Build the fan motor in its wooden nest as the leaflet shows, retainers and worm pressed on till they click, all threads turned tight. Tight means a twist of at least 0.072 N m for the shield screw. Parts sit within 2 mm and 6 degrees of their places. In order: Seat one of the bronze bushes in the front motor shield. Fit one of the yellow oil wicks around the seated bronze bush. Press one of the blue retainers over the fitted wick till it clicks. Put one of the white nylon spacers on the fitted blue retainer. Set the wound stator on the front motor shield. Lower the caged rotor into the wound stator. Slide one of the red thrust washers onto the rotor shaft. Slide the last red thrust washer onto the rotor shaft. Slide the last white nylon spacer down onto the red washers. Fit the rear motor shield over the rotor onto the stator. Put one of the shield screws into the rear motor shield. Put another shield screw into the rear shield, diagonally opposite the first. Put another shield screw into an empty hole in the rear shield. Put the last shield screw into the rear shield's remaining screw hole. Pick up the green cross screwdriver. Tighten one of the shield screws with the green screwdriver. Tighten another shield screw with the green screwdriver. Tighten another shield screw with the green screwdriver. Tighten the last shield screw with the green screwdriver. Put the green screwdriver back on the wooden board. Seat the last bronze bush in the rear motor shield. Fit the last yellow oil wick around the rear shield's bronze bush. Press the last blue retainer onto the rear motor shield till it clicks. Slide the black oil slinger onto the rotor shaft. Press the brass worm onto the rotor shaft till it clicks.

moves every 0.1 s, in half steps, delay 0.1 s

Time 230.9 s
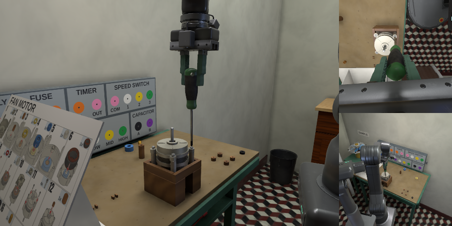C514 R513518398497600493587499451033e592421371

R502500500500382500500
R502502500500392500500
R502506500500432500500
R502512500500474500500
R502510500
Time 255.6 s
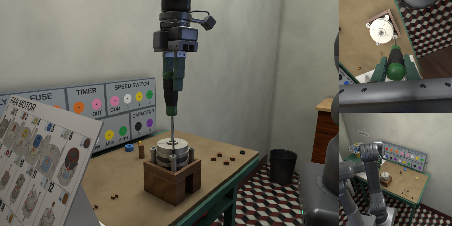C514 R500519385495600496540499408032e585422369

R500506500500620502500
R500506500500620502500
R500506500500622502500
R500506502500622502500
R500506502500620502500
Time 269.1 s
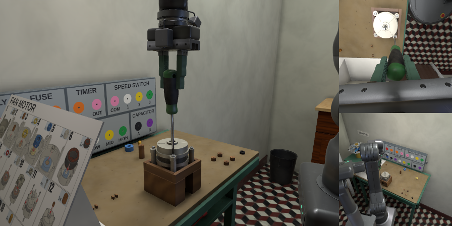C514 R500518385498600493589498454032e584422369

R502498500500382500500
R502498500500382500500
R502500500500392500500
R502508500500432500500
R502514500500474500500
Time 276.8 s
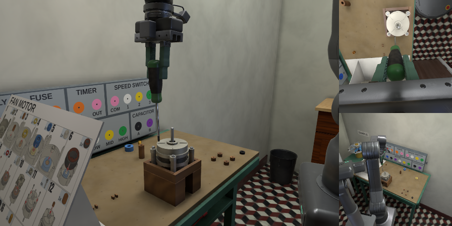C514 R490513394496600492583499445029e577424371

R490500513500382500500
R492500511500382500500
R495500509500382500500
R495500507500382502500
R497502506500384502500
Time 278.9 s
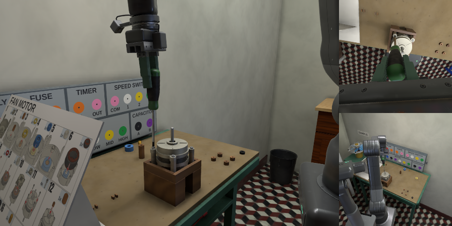C514 R487519397508600497542499591029e565428373

R502494500
R500492498
R501494496
R500504498
R502514500
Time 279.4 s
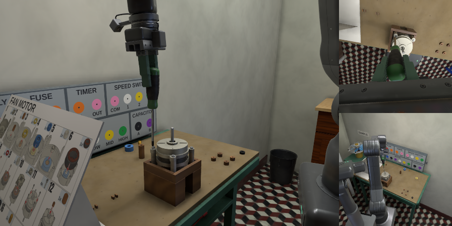C514 R487518397508600497542500591029e565428373

hold
hold
hold
R502500500
R502490500
R504488503
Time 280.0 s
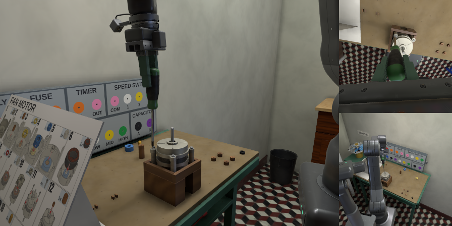C514 R487518397508600497542500591029e565428373

R504494503
R504506503
R504516501
R504512501
hold
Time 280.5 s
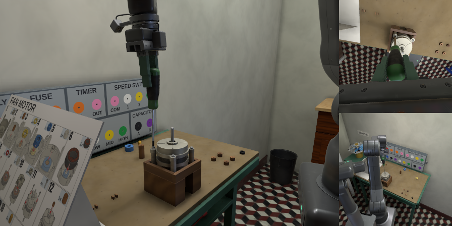C514 R487519398508600497542499591029e565428373

hold
R500504498500546500500
R500506498500592500500
R500506498500612500500
R500506498500614500500
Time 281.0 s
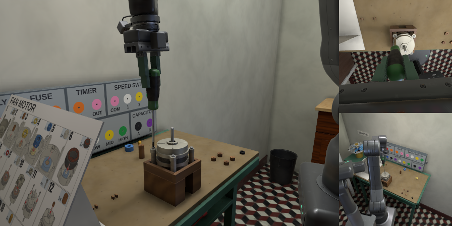C514 R487519397507600495569499573029e566428373

R500506498498614500500
R500506500498614500500
R500506498498614500500
R500506498500616500500
R500506498500616500500
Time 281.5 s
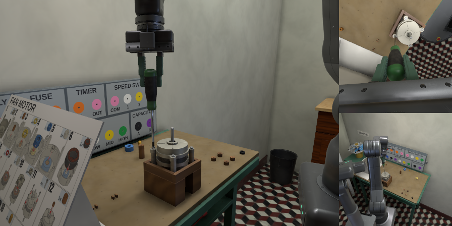C514 R487519398499600492597499477029e569426374

R500506498498614502500
R500506500498614502500
R500506498498614502500
R498506498500614502500
R498506498500614500500
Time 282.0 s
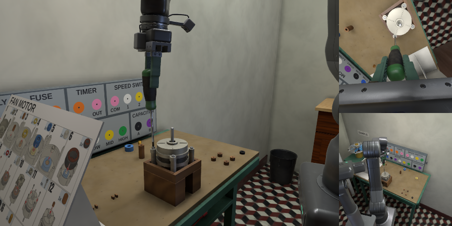C514 R487519398492600497529499404029e573425372

R498506500498616502500
R500504500498616502500
R500504500500614502500
R500504498500614502500
R500504500500614502500
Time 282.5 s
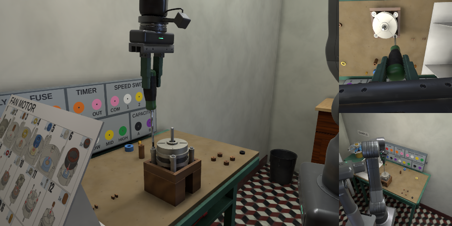C514 R487519398494600506431500427029e572425371

R500504500500614502500
R502504500500614502500
R502504500500614502500
R502504500502614502500
R500504498502614502500
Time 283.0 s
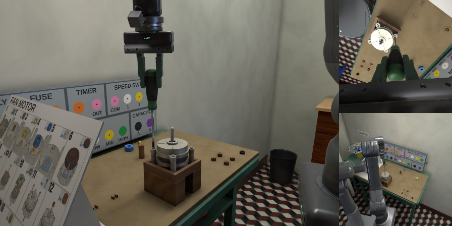C514 R487519398502600508403500523029e569426371

R500504498502614502500
R500502500500606502500
R502496500500562502500
R502488500500508502500
R502486500500450502500
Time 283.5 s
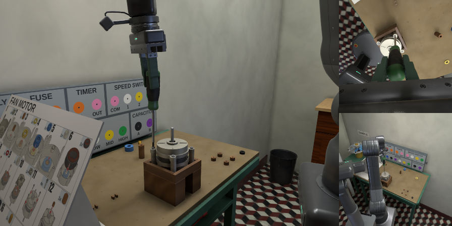C514 R487519398508600504457500590029e566428372

R502492500500408502500
R502498500500388500500
R500498500500384500500
R500498500500384500500
R502498500500384500500
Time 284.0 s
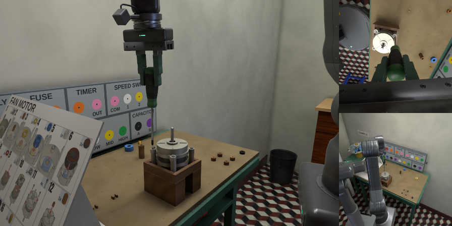C514 R487518398502600508406499534029e569426371

R502498500500384500500
R502498500500384500500
R502498500500384500500
R502498498500384500500
R502498498500382500500
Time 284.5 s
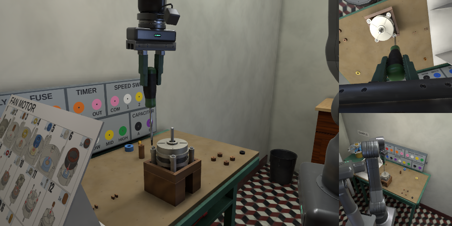C514 R487518398494600506426499433029e573425371

R502498500500382500500
R502498500500384500500
R502500498500384500500
R502498498500384500500
R502498500500382500500
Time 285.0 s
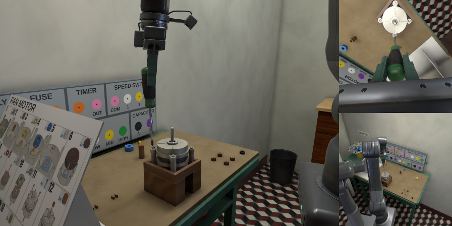C514 R487518397492600497524499403029e573425372

R502498500500382500500
R502500498500384500500
R504498499500384500500
R504498501500384502500
R502498500500384502500
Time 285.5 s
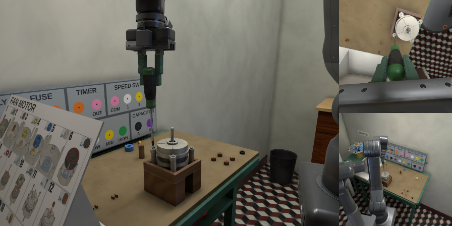C514 R487518397499600491597499475029e569426373

R504500501500390500500
R502508500500430500500
R502512500500474500500
R502510500
hold
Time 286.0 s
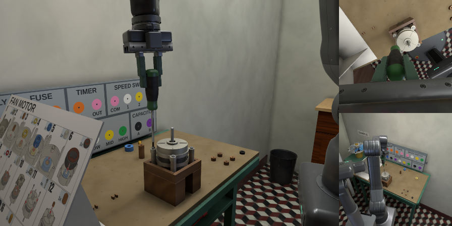C514 R487519397505600493588499547029e566427374

hold
R502504498500550502500
R502504498500598502500
R502504500500618502500
R500504500498620500500
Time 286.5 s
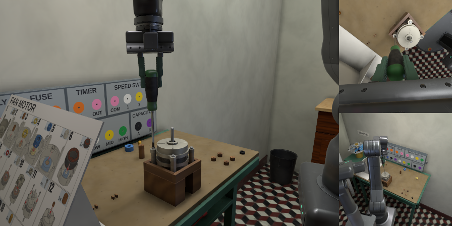C514 R487519397501600492600499504029e567427374

R500504500498620500500
R500504498500620500500
R500504498500620502500
R500504500498620502500
R500504500498620502500
